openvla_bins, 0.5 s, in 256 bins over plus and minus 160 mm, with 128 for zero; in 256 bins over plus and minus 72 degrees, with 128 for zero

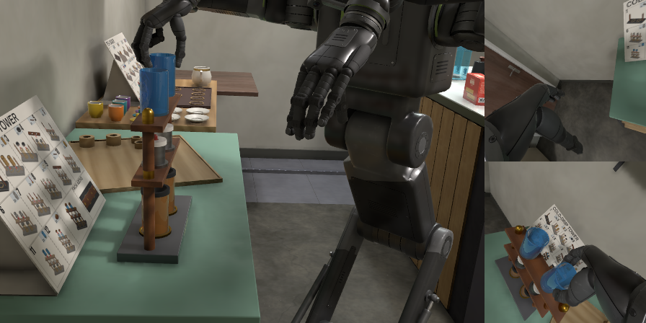R -170 -211 1128, -4 95 31, -88 11 -45, 49, tips 16 13 124, 24 77 125, 6 77 125, -10 43 56, -22 42 51. L 112 -58 774, -4 95 32, 69 -20 70, 96, tips 15 12 123, 21 -106 124, 4 -106 125, -13 -107 122, -28 -104 102. Base. Camera 528, 4 -95 -31

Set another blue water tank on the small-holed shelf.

128 140 132 128 128 128 90 127 128 128 128 128 128 128 128 128 128 128 128 128 128 128 128 128 128 128 128 128 255 128 128 128 128 128 128 128 128 128 128 128 128 128 128 128 128 128 128
